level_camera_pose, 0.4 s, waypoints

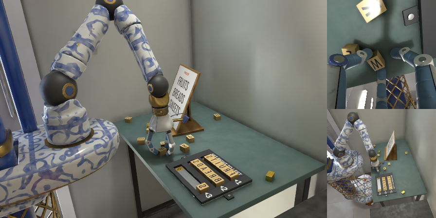R -37 498 853, 0 100 0, -39 0 -92, 40, tips 0 -28 147, 24 14 146, -25 14 147. Base. Camera 523, -3 36 93, 100 8 0
R491625463500600500461500408040t500500500i500500500m500500500 B500500500

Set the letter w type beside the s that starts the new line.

R491624463500600500460500408018t500502500i495497500m503499500
